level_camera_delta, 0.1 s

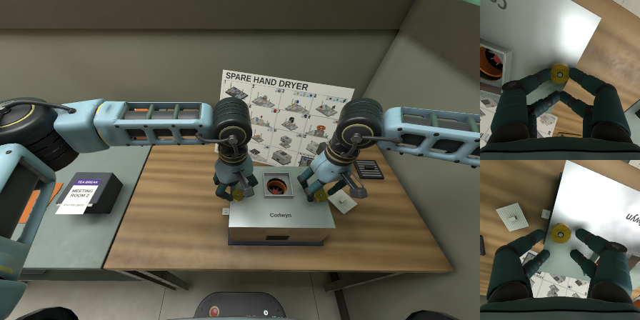R 204 435 257, -1 100 0, -95 -1 -30, 44, tips 18 -30 131, 19 30 131, -19 24 130, -19 -25 130. L -14 435 258, 0 100 0, -93 0 -36, 20, tips 21 18 130, 19 -19 131, -19 -4 126, -19 4 126. Base. Camera 1391, 0 78 63, 100 0 0

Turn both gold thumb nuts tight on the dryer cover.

R500500500500500500499t500501500i500500500m500504501r500496501 L500500500500502500485t498462476i499553447m500538461r500463462 B500500500
